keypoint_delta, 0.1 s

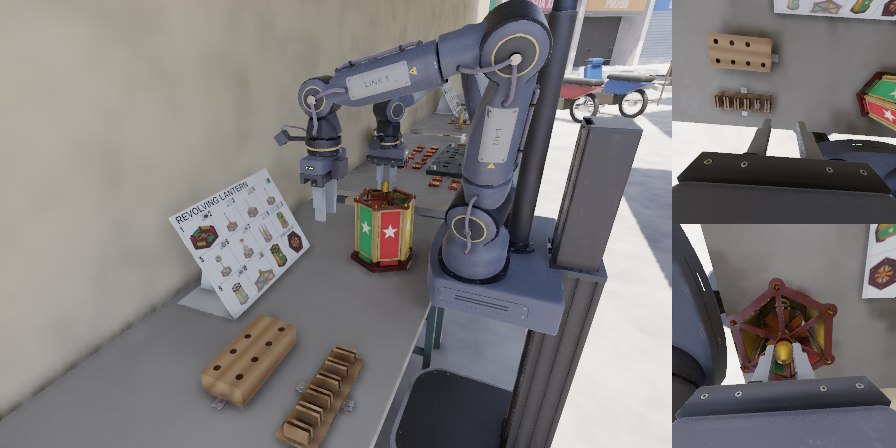R 141 395 1087, 0 100 1, -90 0 44, 24. L -28 313 720, 0 100 0, 43 0 90, 35. Base. Camera 1460, -1 43 90, 100 2 0

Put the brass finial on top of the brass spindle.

R500506501478499510522499489 L500500500 B500500500
